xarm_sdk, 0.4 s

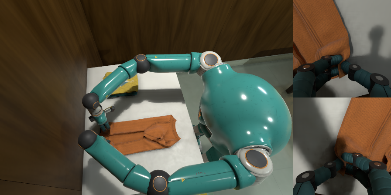R 650 -77 812, -2 9 -100, -42 90 8, 0, tips 0 -6 142, 12 7 144, -12 8 145. L 652 52 812, -2 -8 -100, 46 89 -8, 0, tips 0 6 142, 12 -7 144, -12 -8 144. Base. Camera 451 292 1660, -5 -52 -85, -99 13 -2
right.set_servo_cartesian([649.5, -77.2, 811.6, 175.1, 1.3, -155.2])
right.set_gripper_position(0)
right.move_thumb(0.0, -5.6, 141.9)
right.move_index(11.5, 6.8, 144.1)
right.move_middle(-11.5, 7.6, 144.7)
left.set_servo_cartesian([651.7, 52.0, 811.8, -175.5, 0.9, 152.7])
left.set_gripper_position(0)
left.move_thumb(0.0, 6.2, 141.5)
left.move_index(11.5, -7.3, 144.0)
left.move_middle(-11.5, -8.0, 144.1)
base.move(0.0, 0.0, 0.0)

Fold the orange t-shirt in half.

right.set_servo_cartesian([621.7, -78.6, 838.7, 175.5, 3.2, -153.9])
right.move_thumb(0.0, 10.3, 133.8)
right.move_index(11.5, -6.2, 138.1)
right.move_middle(-11.5, -7.2, 137.9)
left.set_servo_cartesian([622.7, 53.5, 839.1, -175.8, 2.9, 151.2])
left.move_thumb(0.0, -8.0, 133.8)
left.move_index(11.5, 5.3, 138.1)
left.move_middle(-11.5, 4.5, 138.4)
base.move(0.0, -0.1, 0.0)
